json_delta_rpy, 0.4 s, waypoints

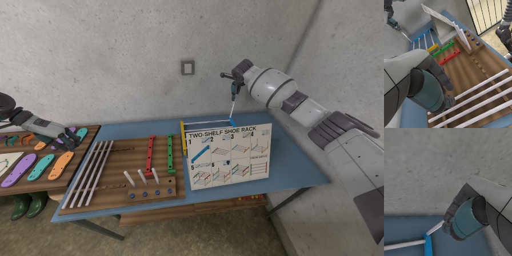R 926 -386 223, 1 -1 -100, 86 -51 2, 0, tips 21 47 152, 25 68 154, 9 54 85. L 618 510 206, 0 0 -100, 0 100 0, 12, tips 21 -42 153, 29 -74 155, 6 -74 154. Base. Head -7 44. Camera 174 -10 690, 72 -9 -69, -12 -99 0

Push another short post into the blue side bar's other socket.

{"right": {"position": {"x": -71.6, "y": 127.4, "z": 0.8}, "rotation": {"roll": 0.2, "pitch": 0.8, "yaw": 18.1}, "grip": 0.10, "thumb": {"thumb_x": 0.3, "thumb_y": -12.0, "thumb_z": 1.4}, "index": {"index_x": -2.0, "index_y": 12.0, "index_z": 1.0}, "middle": {"middle_x": 0.0, "middle_y": 0.3, "middle_z": 7.4}}, "left": {"position": {"x": -0.7, "y": 0.3, "z": -2.1}, "rotation": {"roll": 0.0, "pitch": 0.1, "yaw": 0.0}, "thumb": {"thumb_x": 0.4, "thumb_y": -0.7, "thumb_z": -0.6}, "index": {"index_x": 0.0, "index_y": 0.1, "index_z": 0.0}, "middle": {"middle_x": 0.1, "middle_y": 0.4, "middle_z": -0.6}}, "base": {"forward": -0.1, "left": 0.1, "turn_left": 0.0}}
